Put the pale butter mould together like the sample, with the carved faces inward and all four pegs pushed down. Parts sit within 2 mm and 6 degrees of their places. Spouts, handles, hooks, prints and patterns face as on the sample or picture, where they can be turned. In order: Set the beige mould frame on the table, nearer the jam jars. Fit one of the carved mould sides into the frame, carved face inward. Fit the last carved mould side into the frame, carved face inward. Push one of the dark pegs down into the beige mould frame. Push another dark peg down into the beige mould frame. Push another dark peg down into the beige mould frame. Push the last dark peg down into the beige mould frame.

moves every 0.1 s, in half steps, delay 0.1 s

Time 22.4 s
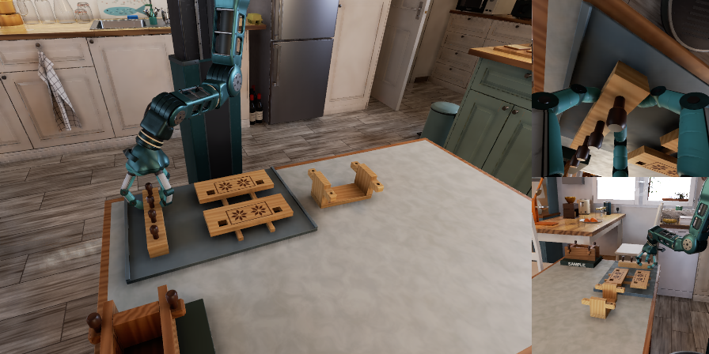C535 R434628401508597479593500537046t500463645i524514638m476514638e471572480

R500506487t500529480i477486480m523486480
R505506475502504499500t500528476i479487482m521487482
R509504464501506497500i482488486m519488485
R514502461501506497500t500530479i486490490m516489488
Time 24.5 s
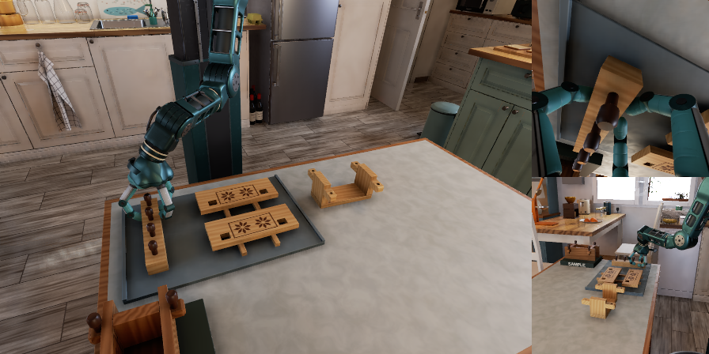C535 R439629389507597479596500528035t500456640i513507632m484509633e471569469

Rt500528486i501495500m504491497
R500496500t500510496i501497500m501496499
R500492500t500499501i500500499m499500500
R500486500i501501500
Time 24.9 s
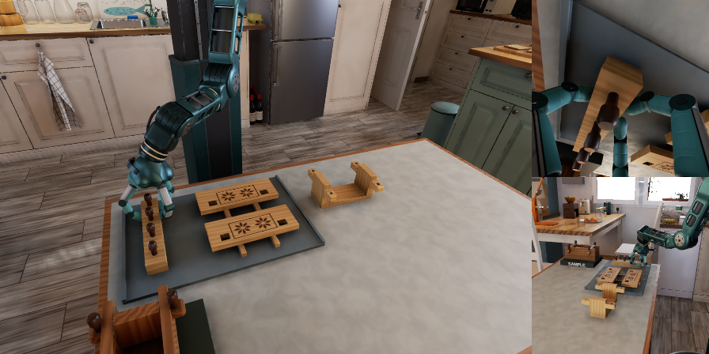C535 R439629389507597479596499527036t500456640i513508633m484509633e471569469

R500480500t500498502i502501499m498501499
R499482503t500498504i503502500m498501500
R499484503t500495507i507504501m493504501
R500476500t500496510i517510513m485509513
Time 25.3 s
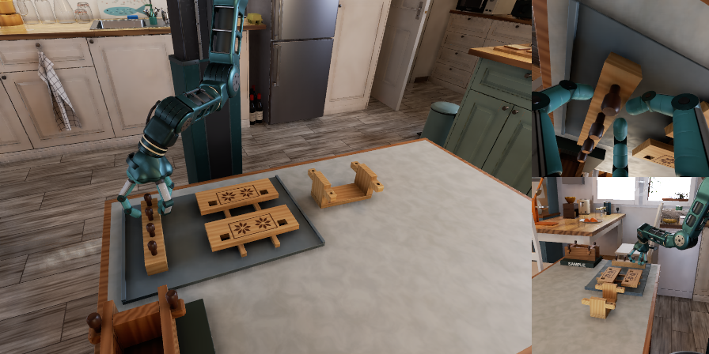C535 R439625389506597478597500526041t500452644i515509633m482511633e471569469

R500466500t500496508i518510518m485509517
R500460500t500501504i514508515
R500462500i510506509m492505509
R500470500t500505500
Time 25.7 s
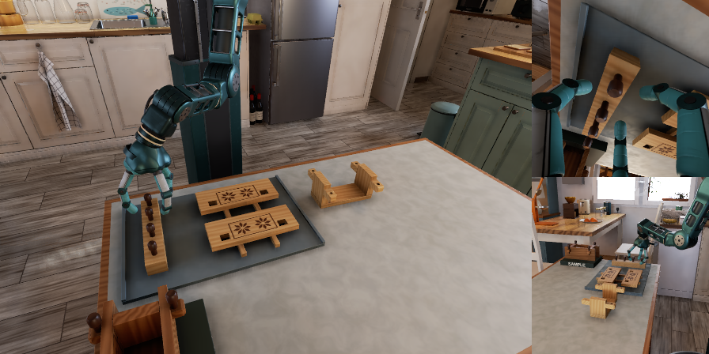C535 R439618389506597478597500526070t500449652i534519650m466520650e471569469

R500480500t500505500m497502502
Rt500505499
Rt500503500
Ri501500500
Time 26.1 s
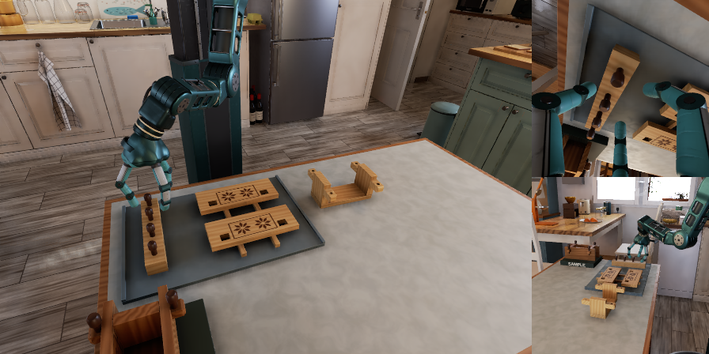C535 R439615389506597478597500526072t500455652i538522652m462522653e471569469

hold
R500498500t500503496i498499496m502499496
R502492499t500507491i496498494m507496489
R504484500t500508490i496498493m504498493
R517476503504494503500t500504494i496498493m504498493
R532472506508488507500t500503495i496498494m503498495
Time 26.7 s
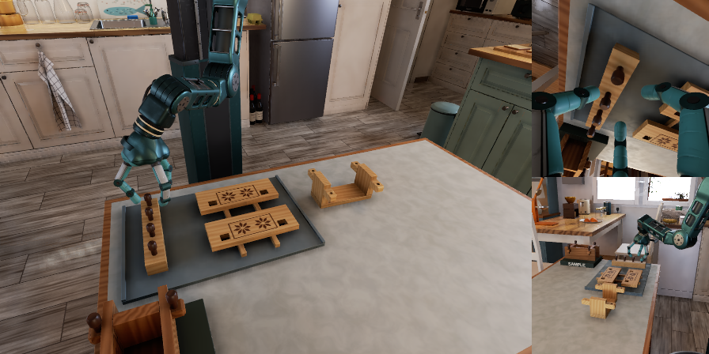C535 R439613389506597478597500526060t500462645i534520647m468519645e471569468

R556484509514480509500i496498494
R578500512519474511500t500502497i498499496
R595514514524466512500t500503502i494496498m506497498
R606522518531462511500t500498502i500500499m500500499
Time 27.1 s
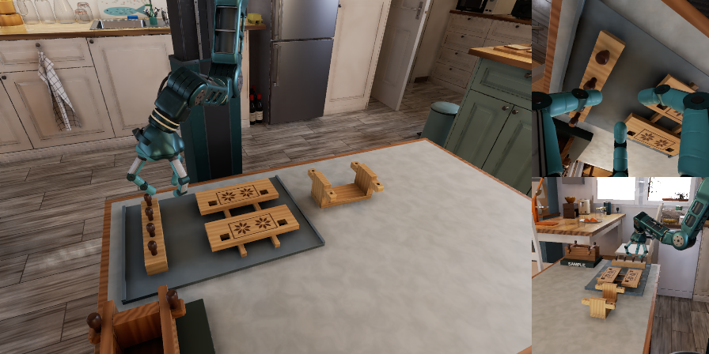C535 R449610391502599487592503538052t500465640i530517640m471517640e475569468

R608528521534460509500t500501500i498499499m502499499
R605528520536462509500t500506497i493496496m507496496
R594528521537464506500t500501497i502501500m498501500
R583526521536468504500
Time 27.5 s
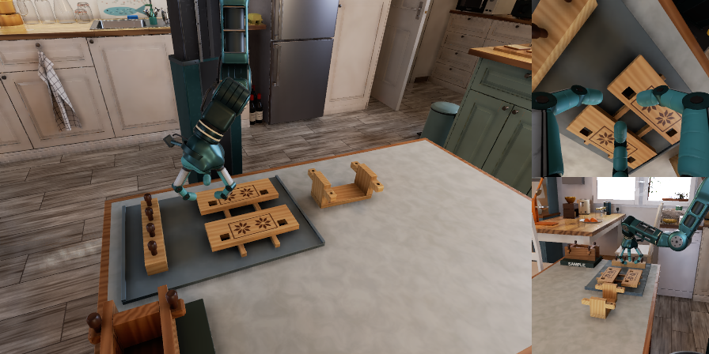C535 R471615396494599510579498562046t500467640i527515638m474515638e482568466

R566522520530474502500
R553516516523480502500t500498500
R535512511515488499500
R522508507508494498500
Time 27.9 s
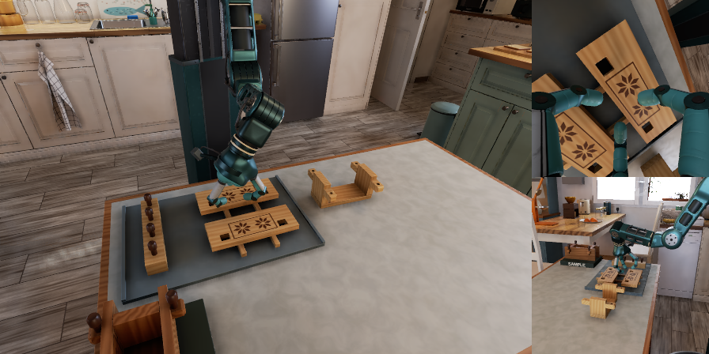C535 R485620400487595530565485574051t500466639i529517639m471517639e489565460

R509504504504496500500
hold
R500498500500500500500
hold
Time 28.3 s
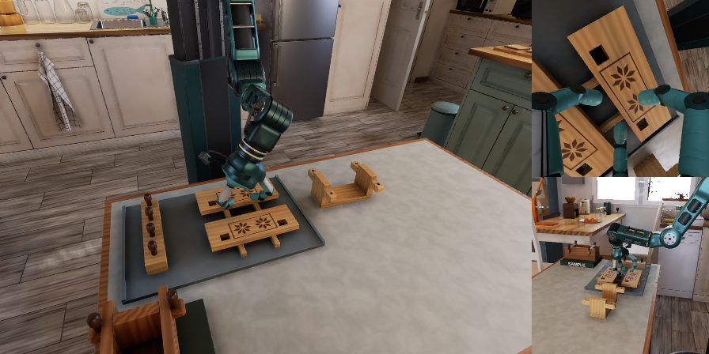C535 R488621402486593534563482576052t500465639i529517639m471517639e490564459

R500502500
R502506499500502500500
R504512500500504500500
R506520499
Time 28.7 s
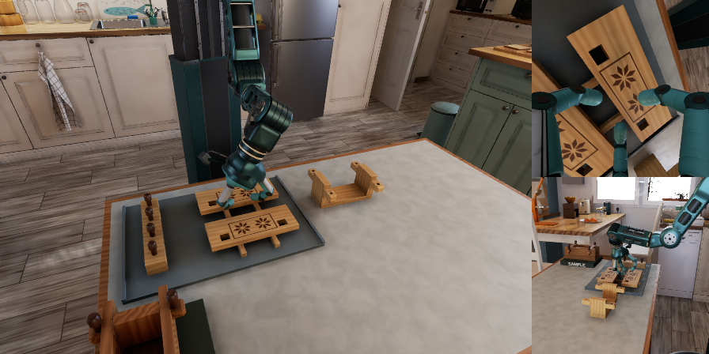C535 R488621402487593534563482575052t500465639i530517639m471517639e490564459

R502526499
R500524500502500499500
R499518503
R494510514
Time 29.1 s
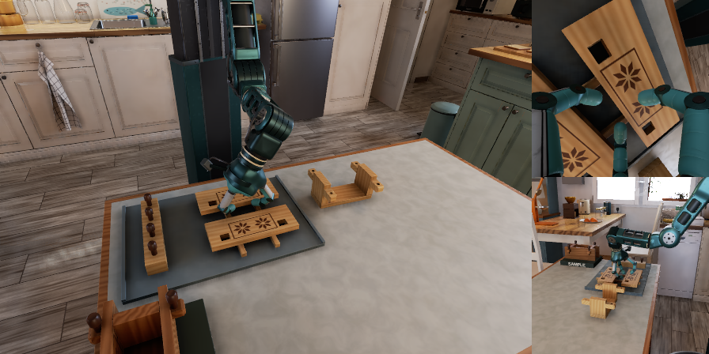C535 R488626401487593534564481574052t500465639i530517639m471517639e490564458

R487504531
R484500547
R483500549
R486500539501500502500t500501499
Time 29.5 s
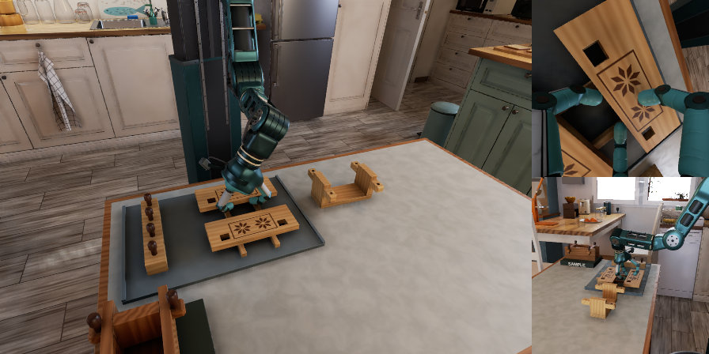C535 R486627407487593534564481574052t500465639i530517639m471517639e489567464

R488500520t500501500
R479500499
R468498485
R460500483t500499500
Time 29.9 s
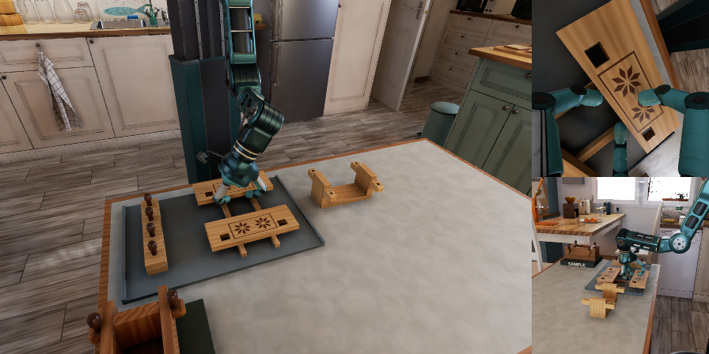C535 R483627412487593535564481574051t500466639i530517639m471517639e487569469

R459502490
R469504505
R483506515
R492508520
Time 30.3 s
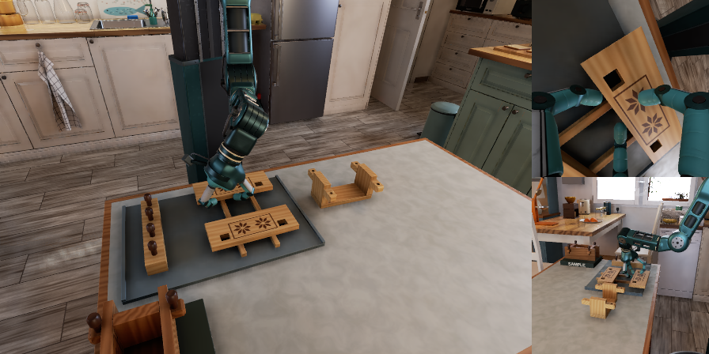C535 R475627410487593535564481574052t500465639i530517639m470517639e484569468

R495510521
R493512522
R493510517
R497506511
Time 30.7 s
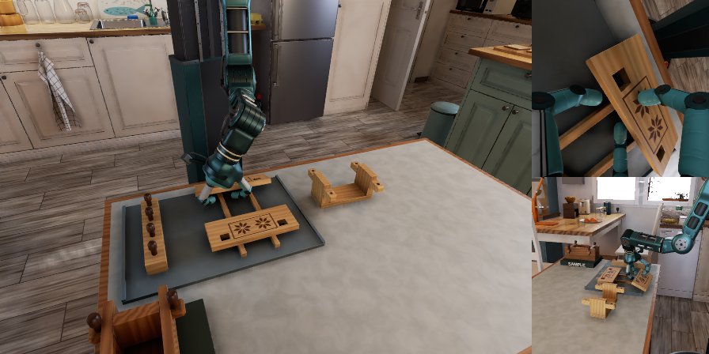C535 R474629414487593535564481574052t500465639i530517639m470517639e483570472

R499502503
hold
hold
R497502504
R496502509500498500500
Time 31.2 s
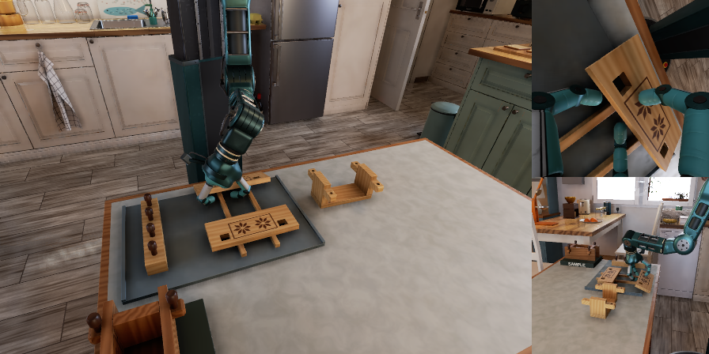C535 R473630415487593535564481574053t500465639i530517639m470517639e483571473

R493504517
R493502517
R494494514
R497484511t500500501
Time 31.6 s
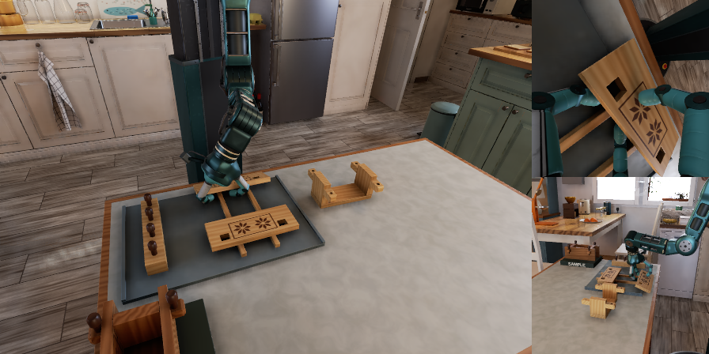C535 R472630418486593535564481575052t500466638i530517639m471517639e483572476

R497476511
R498472510
R503474514
R508478520
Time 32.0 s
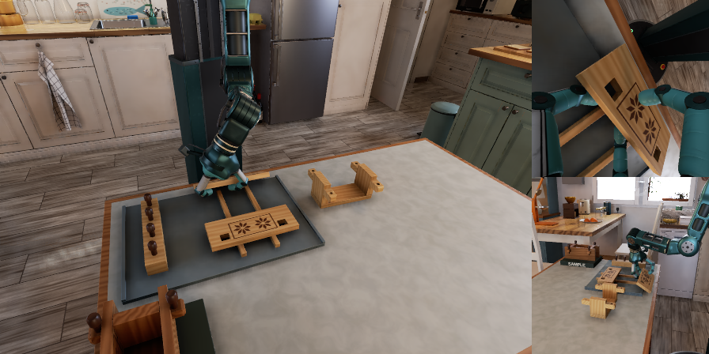C535 R471626420486593535564481575052t500465639i530517639m470517639e482572479

R515482528
R520486530
R524490530
R525492532m500500501
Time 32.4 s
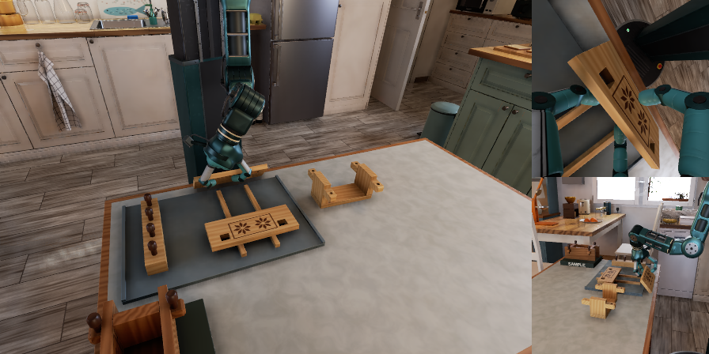C535 R474622425486593534564482575052t500466639i530517639m470517639e482573483

R523494527
R518496522
R512498510m500500499
R505500504m500500499
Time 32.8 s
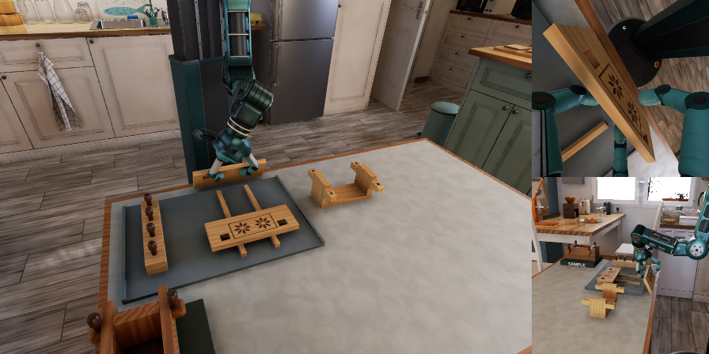C535 R479621430486593534564482575053t500466640i530517639m470517640e482574487

hold
hold
R499504503t500506497i495497498m505497498
R498506505t500511497i490494498m510494498
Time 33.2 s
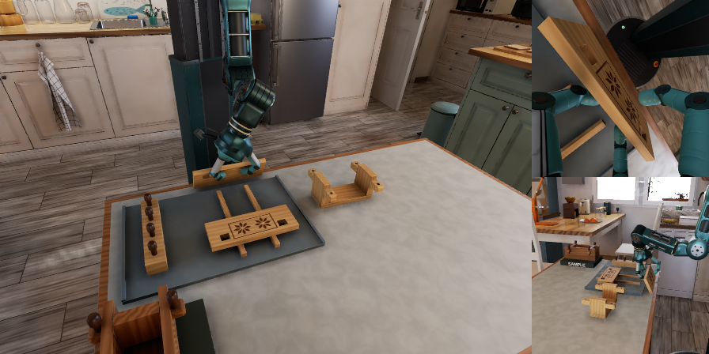C535 R479621431486593535564481575052t500466639i530517639m470517639e482574487

R497510508t500511498i490494498m510494498
R497512508t500507499i492495499m508495499
R497510508i495497499m505497499
R498506505t500506500i495497500m505497500
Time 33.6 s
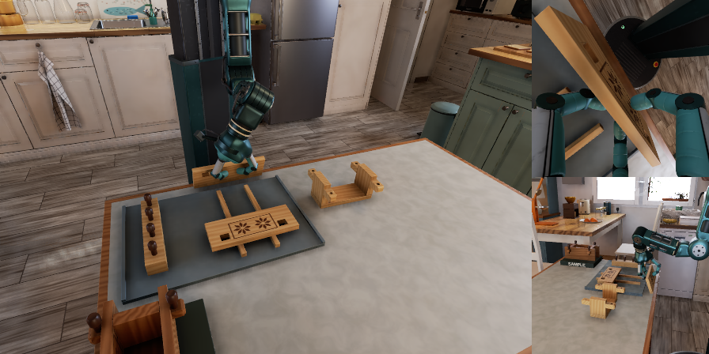C535 R479623432486593535564481575029t500477637i520511637m480511637e482574489

R499504503t500505500i495497500m505497500
hold
Ri499499499m501500499
Rt500505496i490495493m509495493
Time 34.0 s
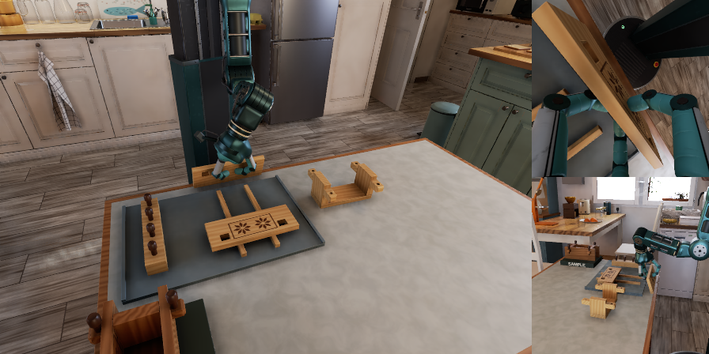C535 R479624433486593535564481575021t500481637i516509638m484509637e482574490

R500498500t500511491i483490486m516491486
R500492500t500513490i481489484m518489485
R500480500t500510493i482489486m516491487
R502464499499502498500t500508494i482490487m514492489
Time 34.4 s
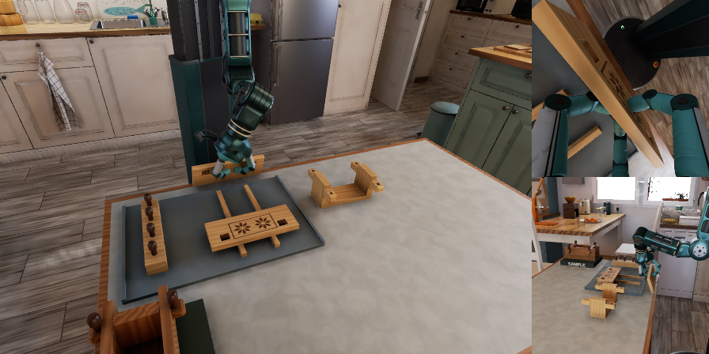C535 R479623433486593535564481575016t500485634i517510636m487507635e482574490

R508452498497508495500t500506496i484491489m512493491
R527446495490520485500t500504496i485492490m510494492
R549448495482534473500t500503497i487492491m508495493
R569450494475546461500t500502498i488493493m507496495
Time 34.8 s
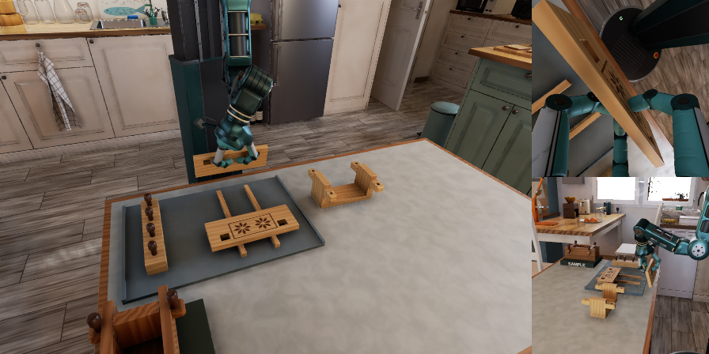C535 R483613432496595531569480569016t500486634i517510636m488507635e482574488

R582454494472556454500t500501498i489494494m506497495
R591458494472562449500i490494494
R597462495475564447500t500500499m505497496
R601464495483566446500
